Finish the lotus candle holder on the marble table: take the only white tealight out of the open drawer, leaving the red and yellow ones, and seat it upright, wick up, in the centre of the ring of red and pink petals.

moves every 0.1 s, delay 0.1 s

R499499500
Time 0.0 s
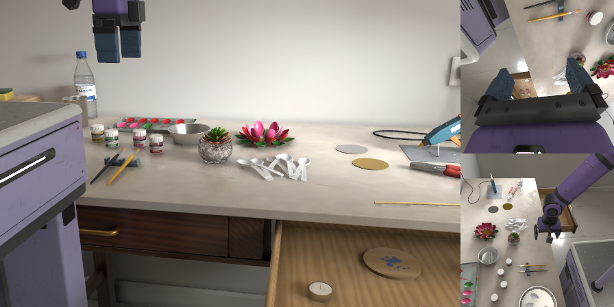C518 R448522453500600499515501599094e424387397

R504502496
R511508491
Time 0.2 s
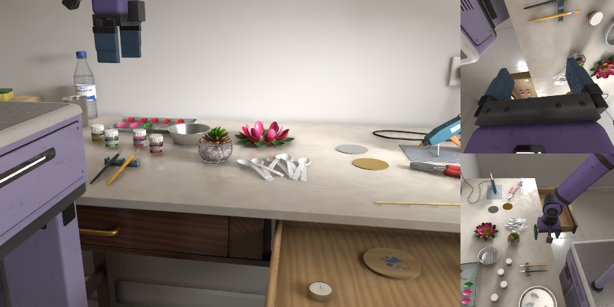C518 R448522453500600499515501599094e424387397

R521514485
R530519480500501500500
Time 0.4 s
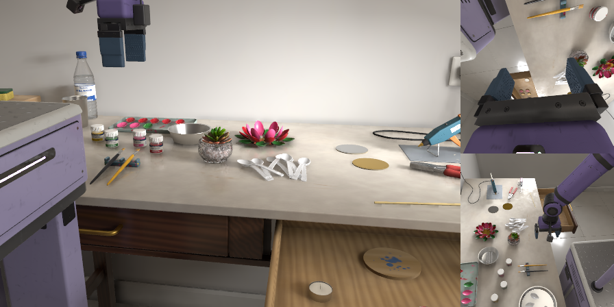C518 R451524451499600499515501599094e426388397

R539521474500502500500
R545521471
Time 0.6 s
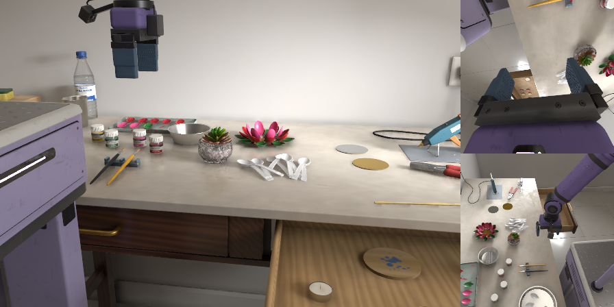C518 R461530445499600499516501599094e434391397

R548521469500502500500
R548520469500502501464
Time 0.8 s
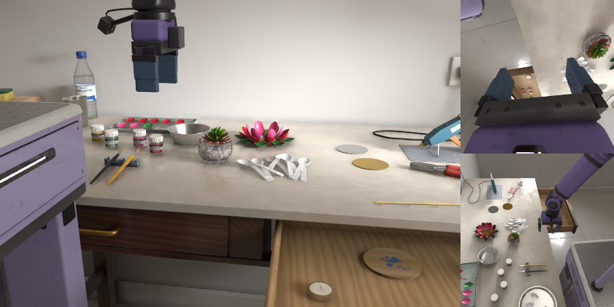C518 R472535438499600499517501598094e442393396

R548519468501502503500
R547518469502501507500
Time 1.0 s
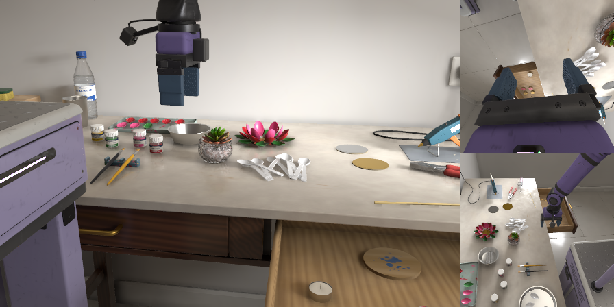C518 R480538433498600500518501598073e447395395

R546517469502501510500
R545517470503502513500
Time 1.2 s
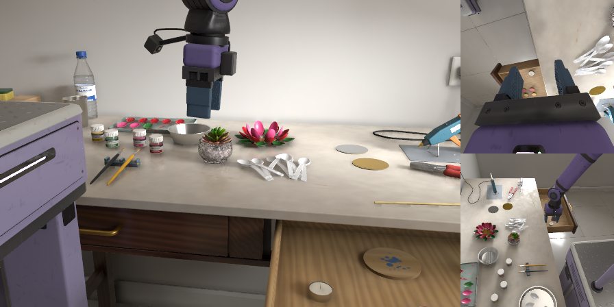C518 R491542426491600501519501598058e459399390

R543518471504502515500
R543520471504502516500
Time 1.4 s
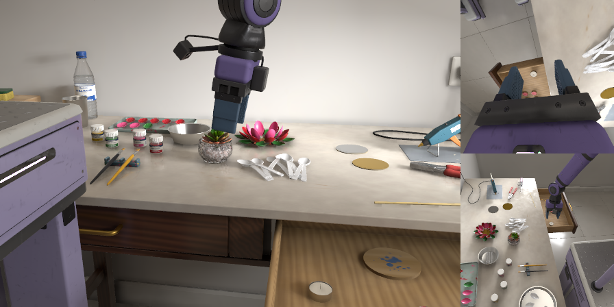C518 R501546420481598504521500598058e471405382

R543523472504502516500
R543528472504501516500
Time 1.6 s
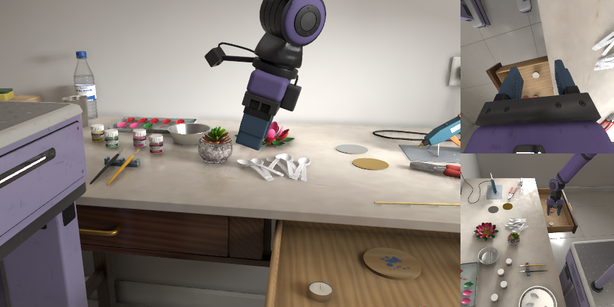C518 R510551414468595507522500598058e483412374

R538531475504501515500
R535537476504502515500
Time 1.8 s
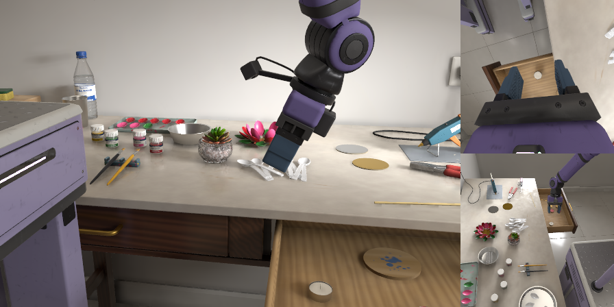C518 R522559407455589511523500597058e498429364

R531542479504502515500
R525547483504502514500
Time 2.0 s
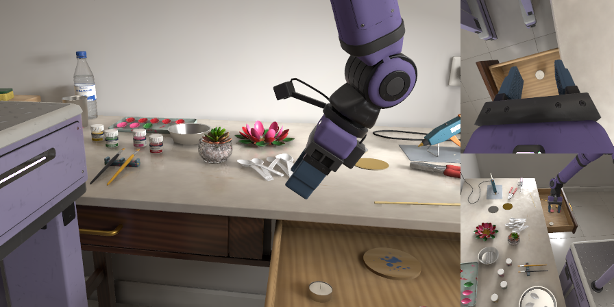C518 R529569402445582514525500597058e506443360

R517548488503502510500
R509544493502501506500
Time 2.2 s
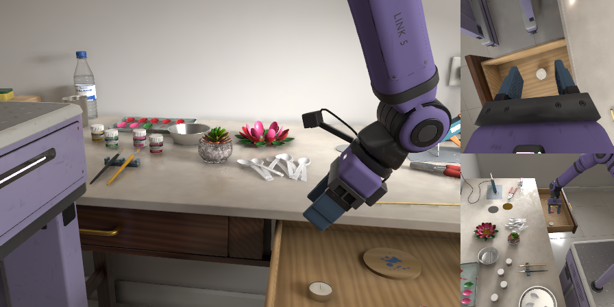C518 R533577400439577517526500597058e509451358

R504538496501500503500
R500531498500500501500
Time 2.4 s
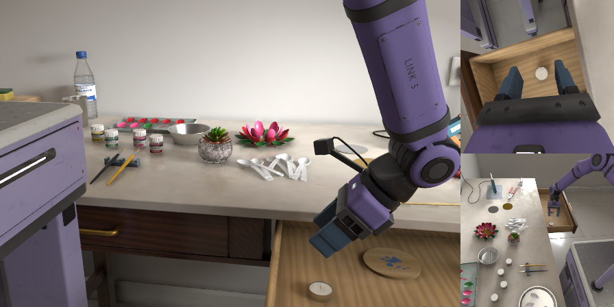C518 R534589398435574518526500597058e513468357

R499522500
R499514501
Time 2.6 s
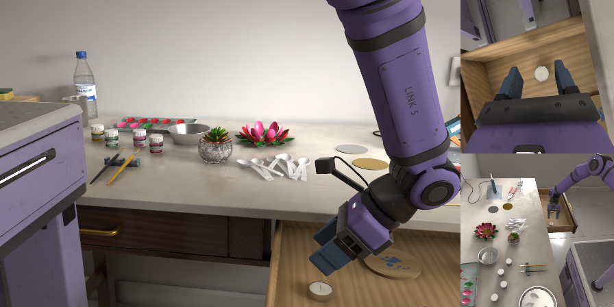C518 R534593398435574518526500596058e513470357

R499507500
R499502500
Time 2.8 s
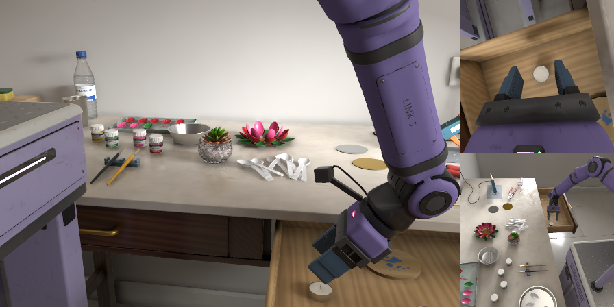C518 R534596398435574518526500596058e513474358

hold
hold
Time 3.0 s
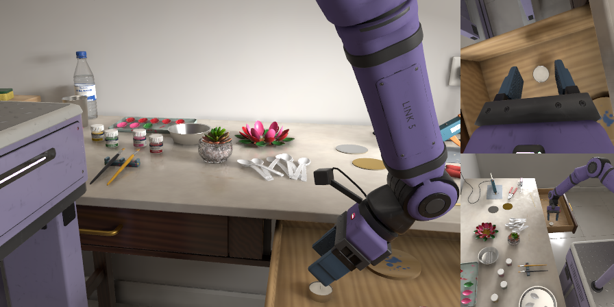C518 R534596398436574518526500596058e513474358

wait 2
R499498500
hold
R499498500
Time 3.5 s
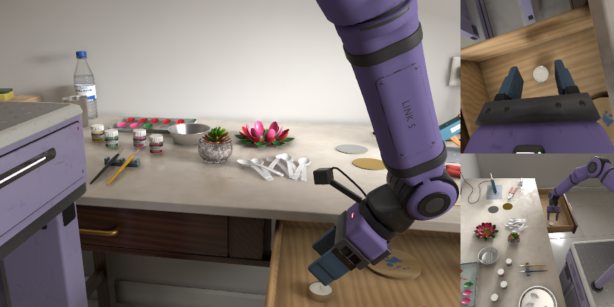C518 R534596398436574518526500596058e513474358

hold
hold
R497503501500502500500
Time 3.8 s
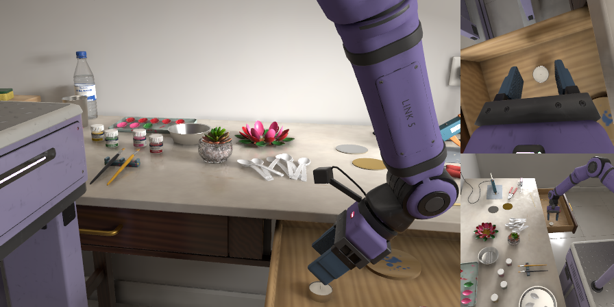C518 R534596398436574518526500596058e513474358

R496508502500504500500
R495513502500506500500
